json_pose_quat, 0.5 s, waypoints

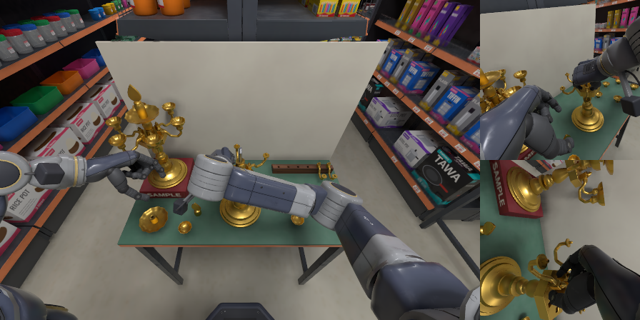R 468 31 223, 28 -45 -85, 85 52 0, 14, tips 15 26 124, 15 67 125, 7 44 71, -10 40 64, -21 39 59. L 386 212 292, -6 -52 -85, -90 40 -18, 32, tips 15 -14 124, 15 -79 125, 6 -43 74, -10 -40 66, -21 -39 59. Base. Head 0 47. Camera 113 2 673, 68 0 -73, 0 -100 0
{"right": {"position": [0.468, 0.031, 0.223], "rotation": [0.241, 0.469, 0.839, -0.134], "gripper": 0.014, "thumb": [0.015, 0.026, 0.124], "index": [0.015, 0.067, 0.125], "middle": [0.007, 0.044, 0.071], "ring": [-0.010, 0.040, 0.064], "little": [-0.021, 0.039, 0.059]}, "left": {"position": [0.386, 0.212, 0.292], "rotation": [0.171, 0.503, -0.819, 0.215], "gripper": 0.032, "thumb": [0.015, -0.014, 0.124], "index": [0.015, -0.079, 0.125], "middle": [0.006, -0.043, 0.074], "ring": [-0.010, -0.040, 0.066], "little": [-0.021, -0.039, 0.059]}, "base": [0.000, 0.000, 0.000], "head": [-0.001, 0.819]}

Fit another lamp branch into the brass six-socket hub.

{"right": {"position": [0.455, 0.045, 0.257], "rotation": [0.242, 0.461, 0.843, -0.132], "gripper": 0.015, "index": [0.015, 0.068, 0.126], "middle": [0.006, 0.043, 0.074], "ring": [-0.010, 0.040, 0.066], "little": [-0.020, 0.039, 0.059]}}
